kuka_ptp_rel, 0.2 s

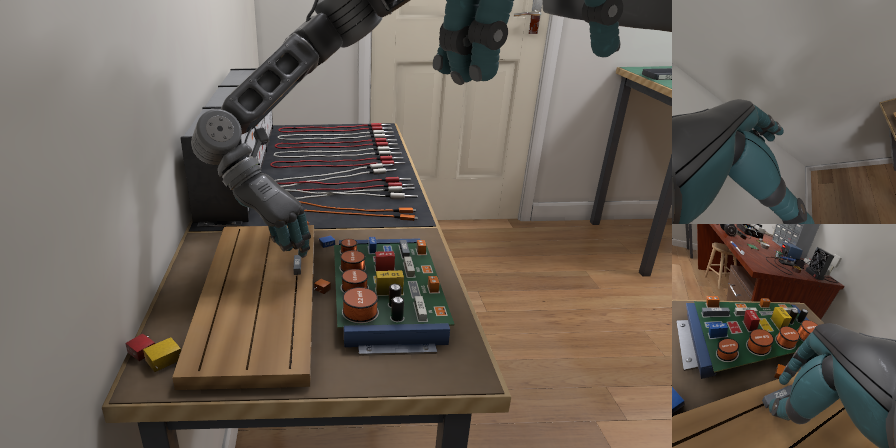R joints 44 46 -73 71 109 -76 -95, 419 -265 58, -23 -1 -97, -31 95 6, 11, tips 15 28 125, 15 65 125, 6 44 74, -10 40 66. L joints 49 60 -30 135 59 -100 53, 449 242 459, 0 0 -100, -100 0 0, 96, tips 15 12 123, 21 -106 124, 4 -106 125, -13 -107 122. Torso joints 482. Base. Camera 702 497 514, -38 -81 -45, -90 43 -1

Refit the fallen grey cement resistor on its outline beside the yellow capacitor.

R: PTP_REL {A1 -0.56, A2 1.27, A3 0.48, A4 2.61, A5 -1.51, A6 0.38, A7 -6.24}
R: GRIP(11.7)
